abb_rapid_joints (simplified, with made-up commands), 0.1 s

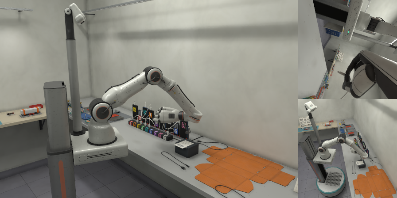R joints 0 54 85 -72 -149 20, 493 223 986, -18 94 -29, -97 -12 20, 0, tips 24 56 155, 27 75 157, 10 64 89, -14 61 79, -31 60 72. Torso joints 577. Base. Camera -144 -1293 1538, 35 91 -24, 93 -36 -1
MoveAbsJ [-0.3,54.2,84.7,-71.5,-148.5,20.0], v10, fine, tool0;
g_MoveTo 0.0;
Set_thumb [24.4,56.5,154.7];
Set_index [26.6,75.0,156.8];
Set_middle [9.5,63.7,88.7];
Set_ring [-14.3,61.4,79.1];
Set_little [-31.4,59.7,72.1];
Set_torso [577.5];
Set_base [0.0,0.0,0.0];

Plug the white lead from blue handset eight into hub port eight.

MoveAbsJ [-0.7,54.8,83.5,-69.9,-151.5,18.9], v80, fine, tool0;
Set_thumb [25.4,65.1,150.7];
Set_index [28.2,66.4,152.0];
Set_ring [-14.5,61.9,78.7];
Set_little [-30.8,59.6,72.1];
Set_base [-0.3,0.2,0.0];
